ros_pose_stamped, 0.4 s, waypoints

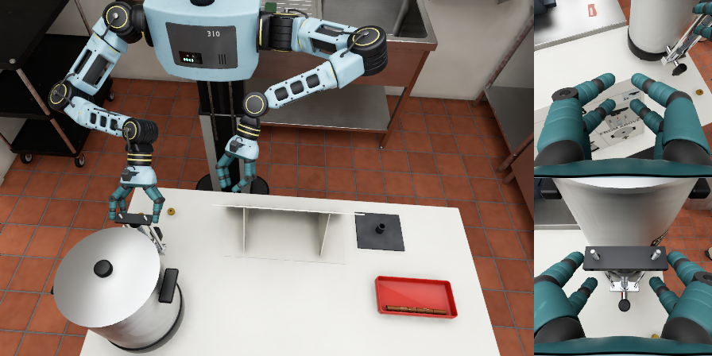R 584 -123 1163, 78 0 -63, 0 -100 0, 94, tips 19 -52 130, 19 58 129, -19 43 131, -19 -42 131. L 491 117 1198, 66 -25 -71, -35 -94 1, 17, tips 19 17 131, 19 -17 131, -19 -17 131, -19 17 131. Base. Camera 1007 219 1984, -57 -1 -82, -5 100 3
right_pose: {position: {x: 0.5844, y: -0.1229, z: 1.1633}, orientation: {x: -0.902, y: 0.001, z: -0.431, w: 0.000}}
right_gripper: {position: 0.0941}
right_thumb: {thumb_x: 0.0187, thumb_y: -0.0522, thumb_z: 0.1303}
right_index: {index_x: 0.0186, index_y: 0.0581, index_z: 0.1293}
right_middle: {middle_x: -0.0186, middle_y: 0.0426, middle_z: 0.1313}
right_ring: {ring_x: -0.0186, ring_y: -0.0418, ring_z: 0.1309}
left_pose: {position: {x: 0.4910, y: 0.1169, z: 1.1977}, orientation: {x: 0.909, y: -0.162, z: 0.377, w: 0.070}}
left_gripper: {position: 0.0173}
left_thumb: {thumb_x: 0.0185, thumb_y: 0.0169, thumb_z: 0.1307}
left_index: {index_x: 0.0186, index_y: -0.0166, index_z: 0.1307}
left_middle: {middle_x: -0.0186, middle_y: -0.0174, middle_z: 0.1308}
left_ring: {ring_x: -0.0186, ring_y: 0.0169, ring_z: 0.1309}
base: {forward: 0.0000, left: 0.0000, turn_left: 0.000}

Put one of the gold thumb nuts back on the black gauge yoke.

right_pose: {position: {x: 0.5560, y: -0.1229, z: 1.1862}, orientation: {x: -0.903, y: 0.001, z: -0.431, w: 0.000}}
right_gripper: {position: 0.1029}
right_thumb: {thumb_x: 0.0187, thumb_y: -0.0597, thumb_z: 0.1313}
right_index: {index_x: 0.0186, index_y: 0.0594, index_z: 0.1313}
right_middle: {middle_x: -0.0186, middle_y: 0.0592, middle_z: 0.1312}
right_ring: {ring_x: -0.0186, ring_y: -0.0594, ring_z: 0.1309}
left_pose: {position: {x: 0.4901, y: 0.1171, z: 1.1978}, orientation: {x: 0.909, y: -0.161, z: 0.377, w: 0.070}}
left_gripper: {position: 0.0175}
left_thumb: {thumb_x: 0.0185, thumb_y: 0.0165, thumb_z: 0.1314}
left_index: {index_x: 0.0186, index_y: -0.0155, index_z: 0.1304}
left_ring: {ring_x: -0.0186, ring_y: 0.0168, ring_z: 0.1309}
base: {forward: -0.0001, left: -0.0002, turn_left: 0.000}
